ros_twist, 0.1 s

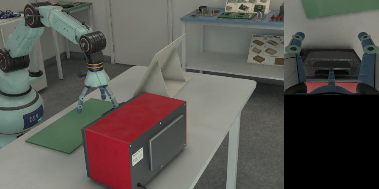R 566 -182 932, 1 0 -100, 63 78 0, 142, tips 0 -82 146, 71 41 146, -75 43 145. Base. Camera 1295 -1247 1520, -42 82 -40, 90 43 -5

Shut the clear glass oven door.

twist: {linear: {x: 0.014, y: -0.003, z: -0.002}, angular: {x: 0.00, y: 0.00, z: 0.00}}
gripper: {position: 0.142}
thumb: {thumb_x: 0.000, thumb_y: 0.000, thumb_z: 0.000}
index: {index_x: 0.000, index_y: 0.000, index_z: 0.000}
middle: {middle_x: 0.015, middle_y: -0.009, middle_z: 0.006}
cmd_vel: {linear: {x: 0.000, y: 0.000}, angular: {z: 0.00}}
